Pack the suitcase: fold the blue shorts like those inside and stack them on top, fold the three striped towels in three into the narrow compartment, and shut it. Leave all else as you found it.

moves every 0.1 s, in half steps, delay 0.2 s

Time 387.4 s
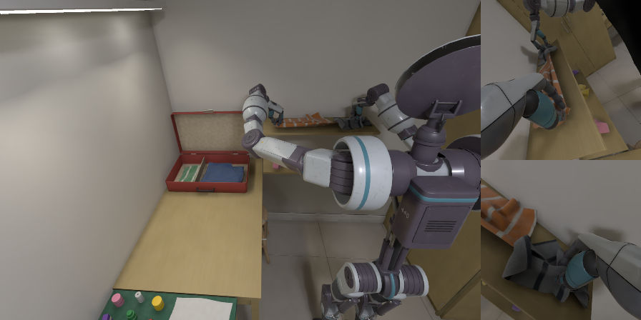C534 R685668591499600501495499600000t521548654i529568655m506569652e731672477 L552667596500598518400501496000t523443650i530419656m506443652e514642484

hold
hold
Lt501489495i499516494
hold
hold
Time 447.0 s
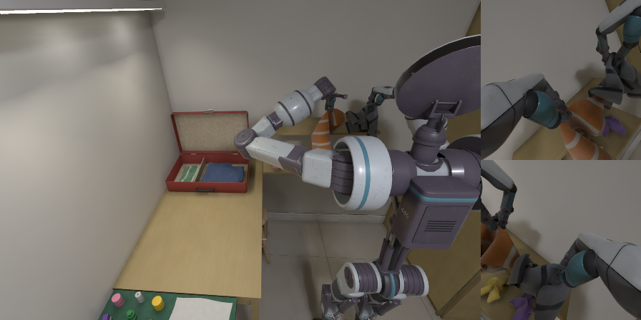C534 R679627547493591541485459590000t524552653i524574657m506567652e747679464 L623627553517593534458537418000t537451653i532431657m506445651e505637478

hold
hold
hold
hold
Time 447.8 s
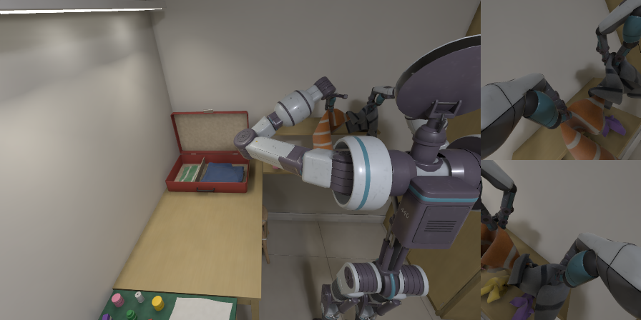C534 R679627547493591541485459590000t524552653i524574657m506567652e747679464 L623627553517593534458537418000t537451653i532431657m506445651e505637478

hold
hold
hold
hold
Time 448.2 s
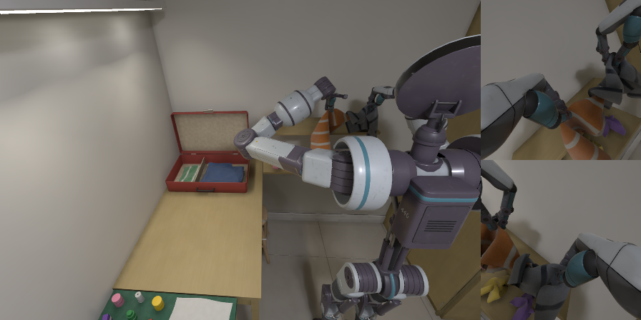C534 R679627547493591541485459590000t524552653i524574657m506567652e747679464 L623627553517593534458537418000t537451653i532431657m506445651e505637478

hold
hold
hold
hold
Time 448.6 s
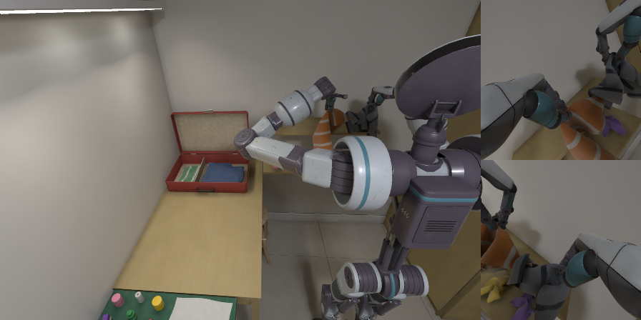C534 R679627547493591541485459590000t524552653i524574657m506567652e747679464 L623627553517593534458537418000t537451653i532431657m506445651e505637478

hold
hold
hold
hold
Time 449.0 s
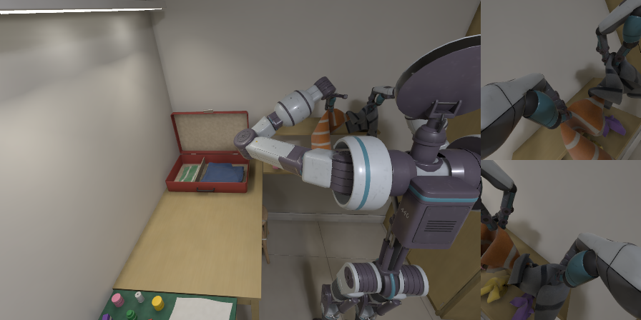C534 R679627547493591541485459590000t524552653i524574657m506567652e747679464 L623627553517593534458537418000t537451653i532431657m506445651e505637478

hold
hold
hold
hold
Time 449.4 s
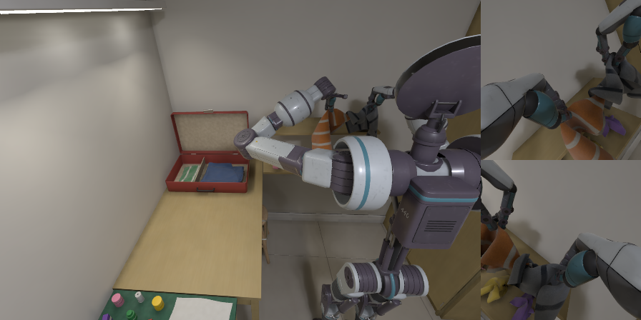C534 R679627547493591541485459590000t524552653i524574657m506567652e747679464 L623627553517593534458537418000t537451653i532431657m506445651e505637478

hold
hold
hold
hold
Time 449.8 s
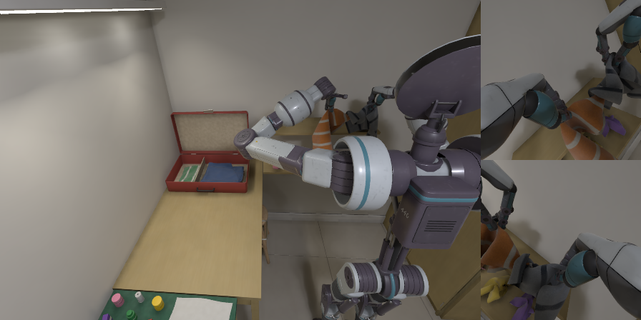C534 R679627547493591541485459590000t524552653i524574657m506567652e747679464 L623627553517593534458537418000t537451653i532431657m506445651e505637478

hold
hold
hold
hold
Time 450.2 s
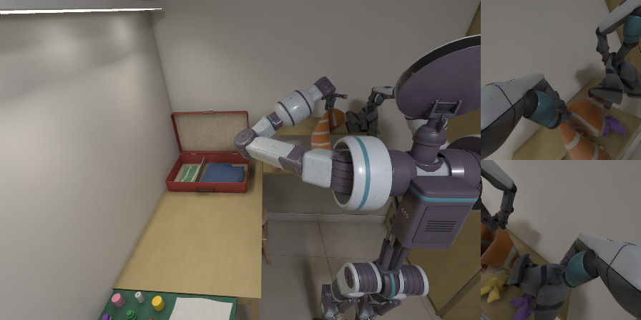C534 R679627547493591541485459590000t524552653i524574657m506567652e747679464 L623627553517593534458537418000t537451653i532431657m506445651e505637478

hold
hold
hold
hold
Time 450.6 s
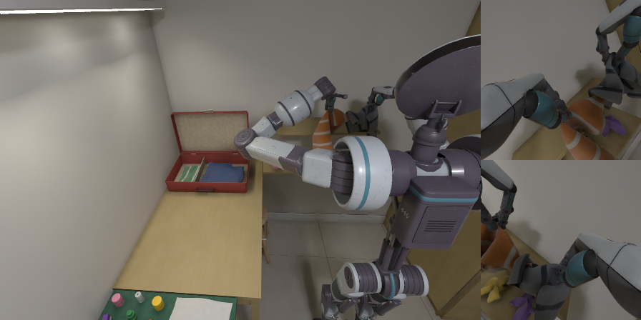C534 R679627547493591541485459590000t524552653i524574657m506567652e747679464 L623627553517593534458537418000t537451653i532431657m506445651e505637478

hold
hold
hold
hold
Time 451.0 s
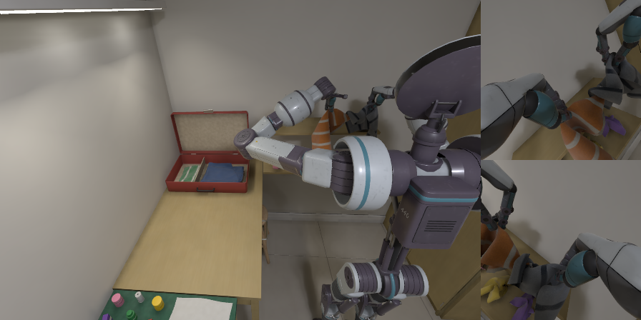C534 R679627547493591541485459590000t524552653i524574657m506567652e747679464 L623627553517593534458537418000t537451653i532431657m506445651e505637478

hold
hold
hold
hold
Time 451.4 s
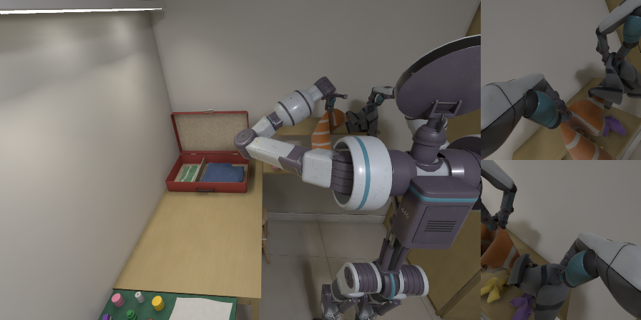C534 R679627547493591541485459590000t524552653i524574657m506567652e747679464 L623627553517593534458537418000t537451653i532431657m506445651e505637478

hold
hold
B500500501
B501501507
